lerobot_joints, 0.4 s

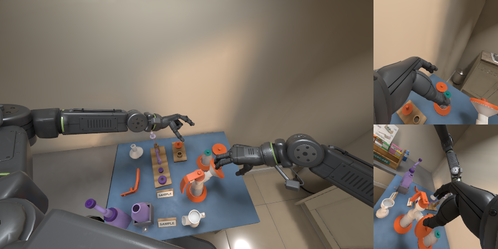R joints 52 58 -67 127 103 -47 -38, 351 -60 284, -7 31 -95, 0 95 31, 59, tips 13 3 105, 20 75 105, 6 75 105, -8 34 55, -18 33 50. L joints 76 62 -104 111 102 -7 32, 488 107 259, -13 -77 -62, -98 21 -6, 73, tips 13 4 105, 20 -81 107, 5 -83 105, -9 -34 56, -18 -33 50. Torso joints 919. Base. Camera 129 19 726, 64 16 -76, 24 -97 0
{"right_j1.pos": 52.0, "right_j2.pos": 58.3, "right_j3.pos": -67.0, "right_j4.pos": 127.1, "right_j5.pos": 102.5, "right_j6.pos": -47.1, "right_j7.pos": -38.1, "right_grip.pos": 74, "right_thumb_x.pos": 12.8, "right_thumb_y.pos": 3.2, "right_thumb_z.pos": 104.6, "right_index_x.pos": 19.5, "right_index_y.pos": 75.1, "right_index_z.pos": 105.2, "right_middle_x.pos": 5.6, "right_middle_y.pos": 75.2, "right_middle_z.pos": 105.1, "right_ring_x.pos": -8.4, "right_ring_y.pos": 34.0, "right_ring_z.pos": 55.4, "right_little_x.pos": -18.3, "right_little_y.pos": 33.1, "right_little_z.pos": 50.1, "left_j1.pos": 75.6, "left_j2.pos": 61.8, "left_j3.pos": -103.7, "left_j4.pos": 110.9, "left_j5.pos": 101.8, "left_j6.pos": -6.7, "left_j7.pos": 31.7, "left_grip.pos": 91, "left_thumb_x.pos": 12.7, "left_thumb_y.pos": 4.1, "left_thumb_z.pos": 104.7, "left_index_x.pos": 20.2, "left_index_y.pos": -80.9, "left_index_z.pos": 106.8, "left_middle_x.pos": 5.0, "left_middle_y.pos": -83.0, "left_middle_z.pos": 104.9, "left_ring_x.pos": -8.5, "left_ring_y.pos": -33.5, "left_ring_z.pos": 55.5, "left_little_x.pos": -17.7, "left_little_y.pos": -33.0, "left_little_z.pos": 50.0, "t1.pos": 919.3, "forward.pos": 0.0, "left.pos": 0.0, "turn_left.pos": 0.0}

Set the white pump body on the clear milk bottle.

{"right_j1.pos": 48.6, "right_j2.pos": 51.5, "right_j3.pos": -72.7, "right_j4.pos": 127.3, "right_j5.pos": 98.1, "right_j6.pos": -50.1, "right_j7.pos": -53.8, "right_grip.pos": 74, "right_thumb_x.pos": 12.8, "right_thumb_y.pos": 2.8, "right_thumb_z.pos": 104.5, "right_index_x.pos": 19.5, "right_index_y.pos": 75.3, "right_index_z.pos": 105.2, "right_middle_x.pos": 5.6, "right_middle_y.pos": 75.3, "right_middle_z.pos": 105.1, "right_ring_x.pos": -8.4, "right_ring_y.pos": 34.0, "right_ring_z.pos": 55.6, "right_little_x.pos": -18.1, "right_little_y.pos": 33.1, "right_little_z.pos": 49.7, "left_j1.pos": 68.3, "left_j2.pos": 66.9, "left_j3.pos": -95.5, "left_j4.pos": 113.7, "left_j5.pos": 110.7, "left_j6.pos": -5.5, "left_j7.pos": 29.7, "left_grip.pos": 90, "left_thumb_x.pos": 12.7, "left_thumb_y.pos": 4.2, "left_thumb_z.pos": 105.0, "left_index_x.pos": 19.9, "left_index_y.pos": -82.6, "left_index_z.pos": 106.0, "left_middle_x.pos": 5.0, "left_middle_y.pos": -82.8, "left_middle_z.pos": 104.9, "left_ring_x.pos": -8.6, "left_ring_y.pos": -34.3, "left_ring_z.pos": 54.8, "left_little_x.pos": -17.9, "left_little_y.pos": -33.1, "left_little_z.pos": 49.8, "t1.pos": 919.1, "forward.pos": 0.1, "left.pos": 0.0, "turn_left.pos": 0.0}
